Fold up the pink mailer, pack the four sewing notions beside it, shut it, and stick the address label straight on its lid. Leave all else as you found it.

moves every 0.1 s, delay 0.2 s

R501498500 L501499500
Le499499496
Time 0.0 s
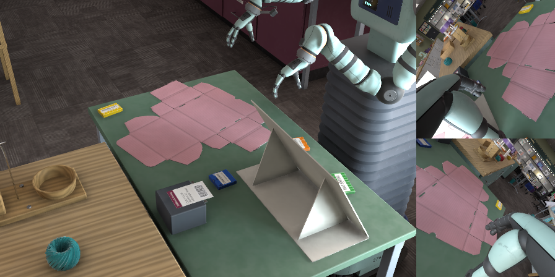C537 R532725713500600500412500453081t513490603i518589604m503590605e601699776 L565727626500600500589500547081t513510603i518411604m503411605e646720614

Le497498490
L502498499
hold
R502498499
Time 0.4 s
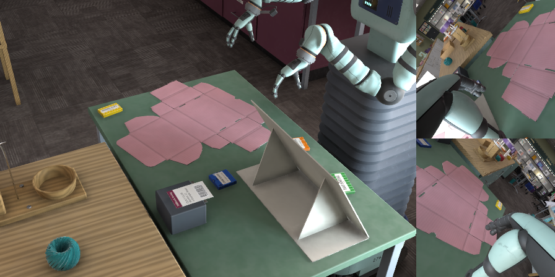C537 R532725713500600500412500453081t513490603i518589604m503590605e601699776 L565727626500600500588500547081t513510603i518411604m503411605e645720611

hold
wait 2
B501495500
B504486500
B508474500
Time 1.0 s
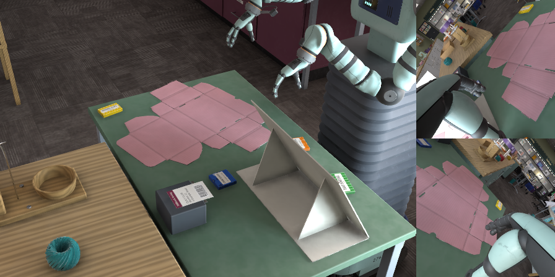C537 R532725713500600500412500453081t513490603i518589604m503590605e601699776 L565727626500600500589500547081t513510603i518411604m503411605e645720611

B511463500
L495500505 B514454499
B516446499
B518442500
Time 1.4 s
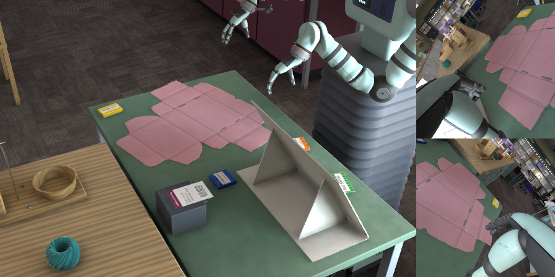C537 R526725719500600500412500453081t513490603i518589604m503590605e594699784 L559727633500600500589500547081t513510603i518411604m503411605e638719619

B518440500
B518440499
B517442499
B516448500
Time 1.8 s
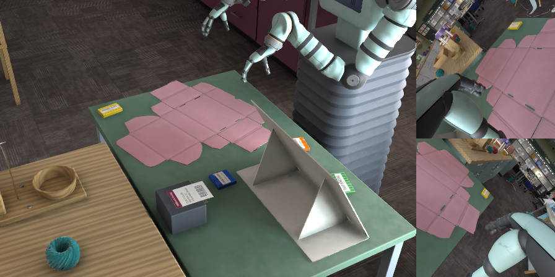C537 R506726740500600500412500453081t513490603i518589604m503590605e576699802 L539727653500600500589500546081t513510603i518411604m503411605e619719638

R502498499 B514455500
B511464500
B507476500
B503488500
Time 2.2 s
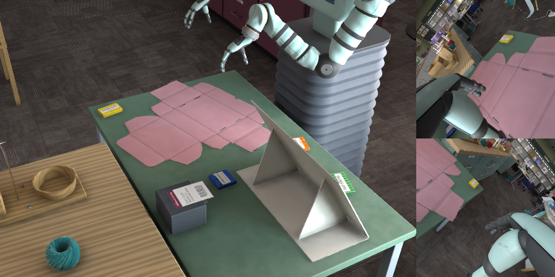C537 R489726757500600500411500454081t513490603i518589604m503590605e559699820 L521727671501600500589500546081t513510603i518411604m503411605e602720655

hold
hold
hold
hold
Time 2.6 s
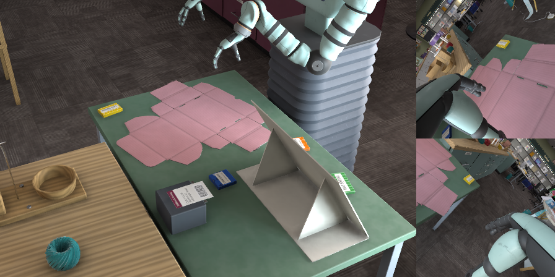C537 R484726762500600500411500454081t513490603i518589604m503590605e554699825 L517727676500600500589500546081t513510603i518411604m503411605e598720660

hold
hold
hold
hold
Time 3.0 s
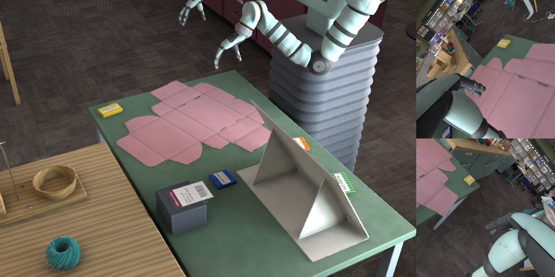C537 R484726762500600500411500454081t513490603i518589604m503590605e554699825 L517727675500600500589500546081t513510603i518411604m503411605e597719660

hold
hold
R501501500e498496505 L501501500e497501493
R500508500e494492511 L500508501e493505482
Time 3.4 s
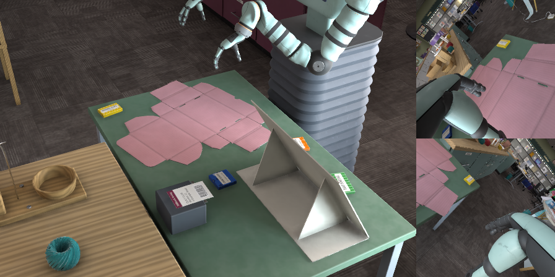C537 R485725762500600500411500454081t513490603i518589604m503590605e554699825 L517727675500600500589500546081t513510603i518411604m503411605e598720660

R501516500e492494514 L501517500e493513482
R501522499e492498513 L501523499e497521491
R501524499e492501510 L501524499e499524497
R501521500e493503508 L501521499e499523500
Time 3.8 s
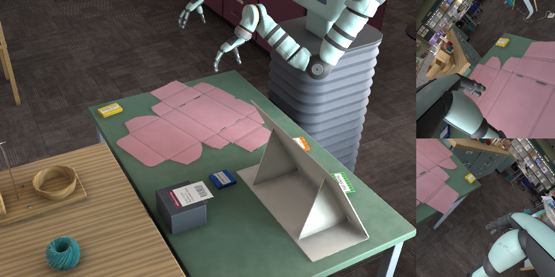C537 R485730762500600500411500454081t513490603i518589604m503590605e552697828 L517732675500600499589500546081t513510603i518411604m503411605e596722654

R501519500500500500500e493504506 L501519500e498523501
R502517500e493503506 L502518500e498523502
R502516499e493501506 L502516500e497523503
R501511499e492497506 L501511499e496522505
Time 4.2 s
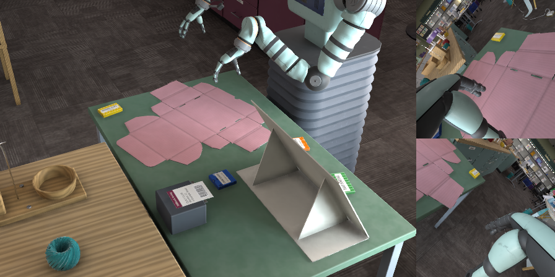C537 R485742762500600500411501454081t513490603i518589604m503590605e548699833 L517743675500600500589500546081t513510603i518411604m503411605e595735653

Re493491505 Le496513505
hold
hold
hold
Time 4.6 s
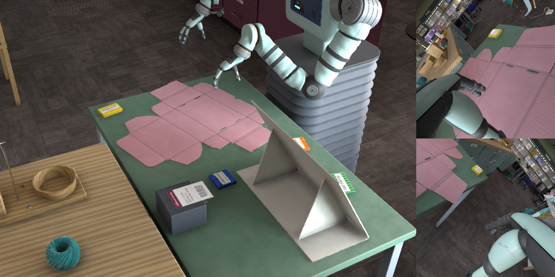C537 R484746762500600500411501454081t513490603i518589604m503590605e545697835 L517748675500600500589500546081t513510603i518411604m503411605e594742655

hold
R491500477499496501500t500502501i500498501m500498500 L499501477500505502500t500498501i500502501m500502500e502496464
R480502456497492503500t500507501i500493501m500492500 L497502455499511505500t500493501i500507501m500508500e508490433
R476502447497491503500t500511501i500489501m500488500 L496503444500513505500t500489501i500511501m500512500e516487434
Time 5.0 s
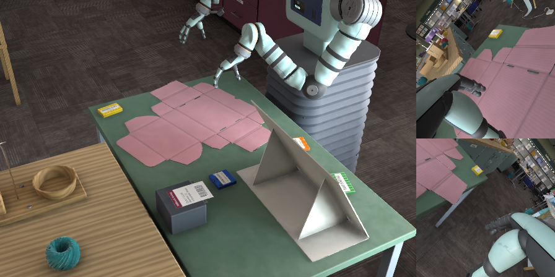C537 R484746761500600500412500453081t513490603i518589604m503590605e542698832 L517747674500600500589500545081t513510603i518411604m503411605e595741649

R477501446497491503500t500512500i500488500m500488500 L496503444500513505500t500487500i500512500m500512500
R478501448497491504500t500512500i500489500m500488500 L497501446499513506500t500488500i500511500m500511500
R478501450497491504500t500507500i500497500m500497500 L498500448499513506500t500493500i500504500m500503500
R478501449496491503500t500503500i500499500m500499500 L497501447500512506500t500497500m500501500
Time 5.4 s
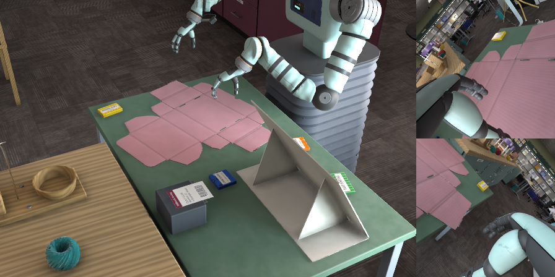C537 R475748741497600496418496443065t513500605i518577606m503578605e531707821 L515749654493600499595507530065t513499605i518423606m503422605e601736628

R477501448496491503500t500504500i500499500m500499500 L497502446500512506500t500496500i500501500m500501500
R477501448497491504500t500513499i500491499m500495499 L497503445499513506500t500487499i500508500m500505500
R477502448497491504500t500501500i500499500m500498500 L497507448499514507500t499500500i500501500m500502500
R477502449496491504500t500497500i500501500m500499500 L498520460499514507500t500503500i500500499m500502500
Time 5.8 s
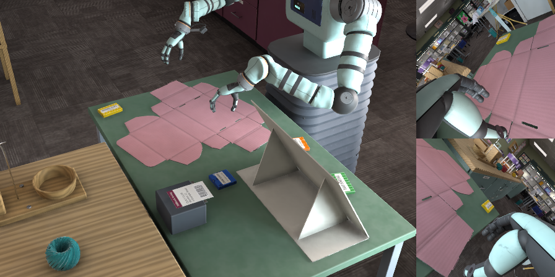C537 R464749718494599491427489433053t513507604i518573605m503574605e519715802 L513750631485599500598515511053t513492605i518427606m503426605e611727610

R477501449496491504500i500503500 L499532475499514507500i500498500
R477502449496491504500 L500523488
R478506452496490504500 L501507496500502502500
R483520463496488505500
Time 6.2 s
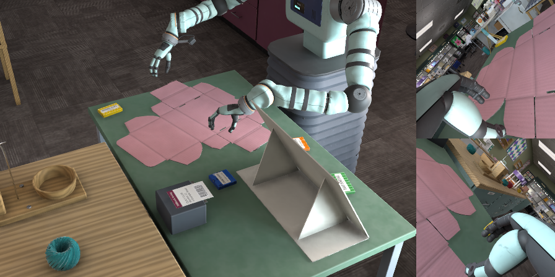C537 R452750692491598485439482423049t513509604i518571605m503571605e509715776 L511760613475597503596525488049t513491604i518429605m503429605e617720602

R490532476495488505500
R495523489497492504500 L501499502
hold
R501500502
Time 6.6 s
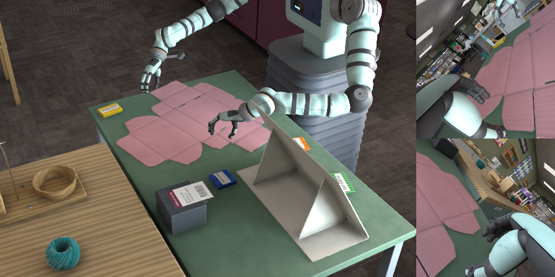C537 R446759678489597478453476415050t513508604i518571605m503571605e508715763 L511761612474597504596526487050t513492604i518430606m503430605e617720602

hold
R501499501
hold
L501498501
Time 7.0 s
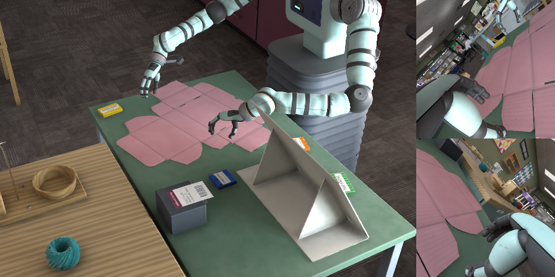C537 R445761677488597477455474414050t513508604i518571605m503571605e508715761 L511761612474597504596526487050t513492604i518430606m503430605e617720602

R501497501
hold
L501498501
hold
hold
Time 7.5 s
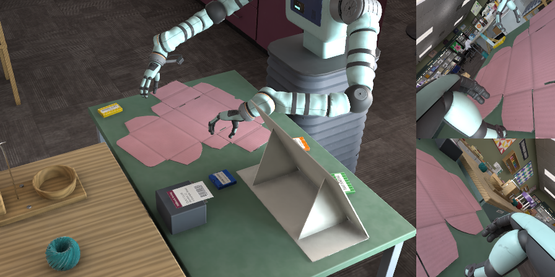C537 R445761677488597477455474414050t513508604i518571605m503571605e508715761 L511761612474597504596526487050t513492604i518430606m503430605e618720602

R502514501 L502513501
R502527501 L502527501
R502525500 L502526501
R502517500 L501517501
R502508501 L501508501
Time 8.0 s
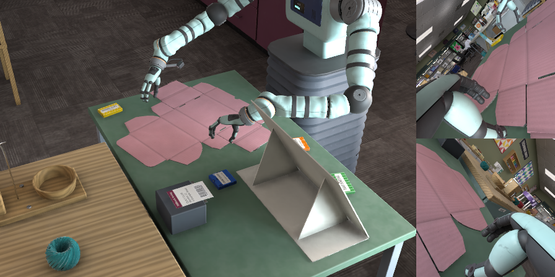C537 R445767677488597477455474414050t513508604i518571605m503571605e509717759 L511767612474597504596526487050t513492604i518430606m503430605e617722604

R502505502500500500500
R500505500
Rt501496500 Lt501504501
Rt501496501
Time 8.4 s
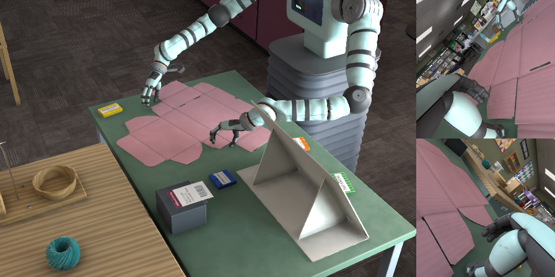C537 R446771677488597477455474414047t512511604i518571605m503571605e510717757 L512771613474597503596526487047t512489604i518430606m503430605e617723605

R501505500t501496501 L499504501t501504501
R504504499t501495501 L499503504
R508503498 L498503508t502505500
R510503498t502494500 L498503510
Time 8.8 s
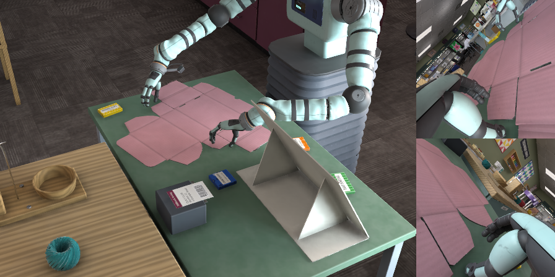C537 R446770677488597477455474414048t512511604i518571605m503571605e510717757 L512770613475597503596525487048t511490605i518430606m503430605e616723605

R511503500t505494500 L500503511t506503500
R512503504t506493500 L503503509t508502501
R514503508t507492501 L505503507t509502501
R516503512 L506503506t510502501
